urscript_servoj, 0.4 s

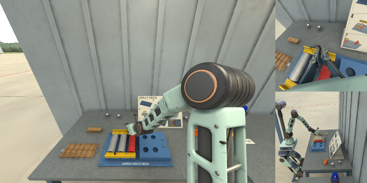R joints 14 21 33 133 -3 -19 -14, 542 201 125, 65 37 -66, 50 -86 1, 6. Torso joints 302. Base. Camera 12 135 664, 91 0 -41, 0 -100 0
servoj([0.2405, 0.3717, 0.5835, 2.3227, -0.0577, -0.3247, -0.2478])
rq_move(245)
set_torso([0.302])
set_base([0.000, 0.000, 0.0000])

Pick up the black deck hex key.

servoj([0.2313, 0.3866, 0.5732, 2.3208, -0.0545, -0.3366, -0.2564])
rq_move(254)
set_base([0.000, 0.000, 0.0001])
